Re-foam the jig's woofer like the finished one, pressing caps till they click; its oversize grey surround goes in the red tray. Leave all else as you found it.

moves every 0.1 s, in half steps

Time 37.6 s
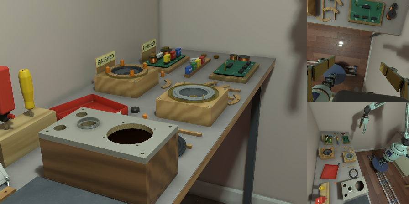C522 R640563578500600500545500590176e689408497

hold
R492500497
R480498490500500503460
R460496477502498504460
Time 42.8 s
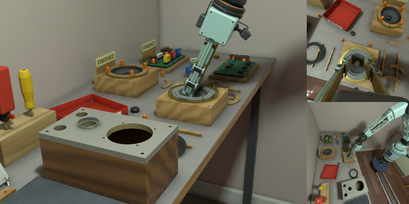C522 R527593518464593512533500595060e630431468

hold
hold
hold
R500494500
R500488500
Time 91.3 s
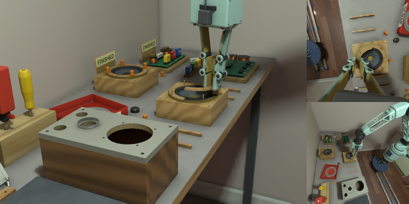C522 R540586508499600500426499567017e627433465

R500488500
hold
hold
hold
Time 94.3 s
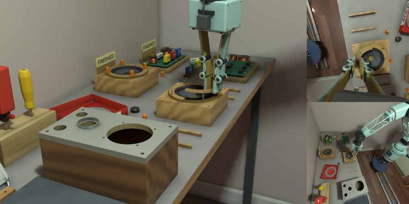C522 R540588507502600503426499567017e625435464

R500474500
R500480500
R500488500
hold
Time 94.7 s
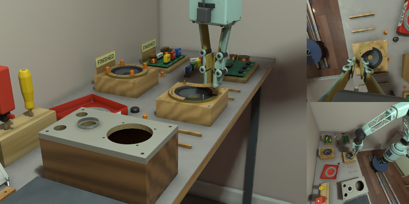C522 R540584507502600503426499567017e627433463

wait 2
R500498500
R500496500
R500500500
R500508500
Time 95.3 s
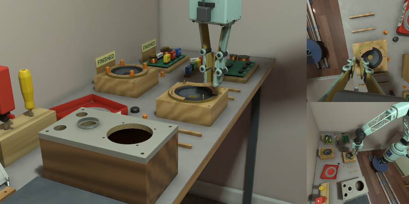C522 R540584507502600503426499567017e627433463

R500512500
R500512500
hold
hold
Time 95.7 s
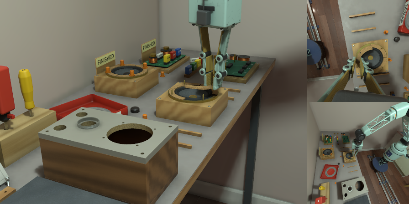C522 R540586507502600503426499567017e626434464

R500500500
hold
hold
R500498500503500500500
R500494500504500498500
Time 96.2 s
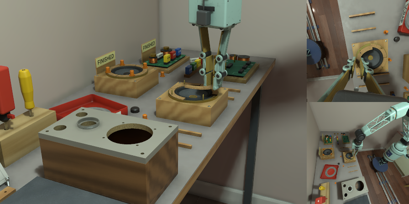C522 R540586507502600504426499567017e626434463

R500492497508498493500
R497494498511498488500
R497500498514500488500
R498506499513500490500
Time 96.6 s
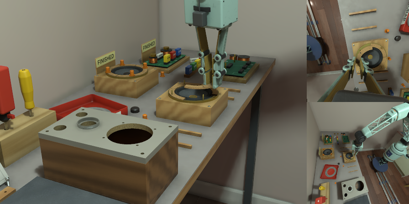C522 R540585507508599511426499567017e623435460

R498508499
R498506499504500498500
R502502501
hold
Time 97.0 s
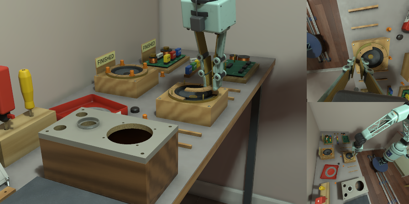C522 R540586507511598515426498567017e621437458

hold
hold
R500502500
R500504500498500499500
R500508500
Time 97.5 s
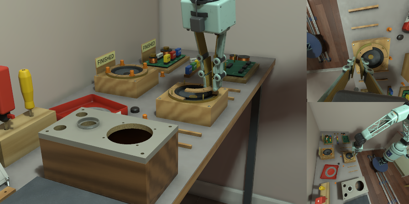C522 R540587507511598514426499567017e621437458

R500512500
R500516500
R500518500
R500516500
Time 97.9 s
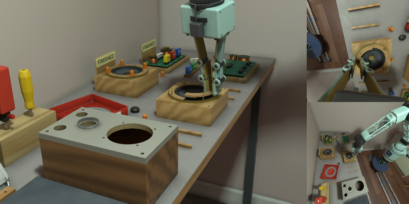C522 R540590507512598514426499567017e620439459

R500514500
R500510500
R500508500
hold
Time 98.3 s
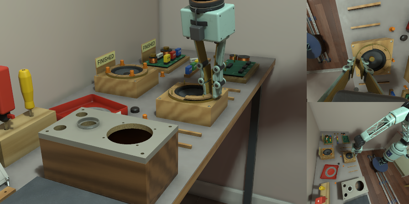C522 R540592507511598514426499567017e619440459

hold
R500502500500498500509
hold
hold
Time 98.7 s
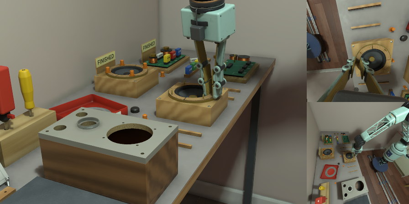C522 R540592507511598514425499566025e619440459

hold
R500504500
hold
R500500500
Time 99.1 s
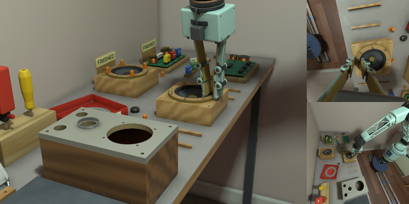C522 R540592507511598514425499566026e619440459

R500492500498502499500
R493480500500504500500
R481468498499510502500
R462466497499516504500
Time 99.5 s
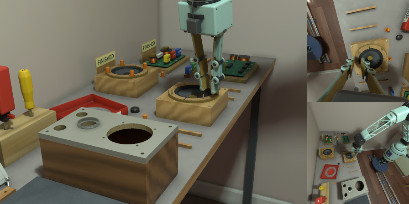C522 R537587506511599513429499570026e619439459

R444474495498524506500
R426484492497530508500
R418494493497532508500
R414504490496532509503
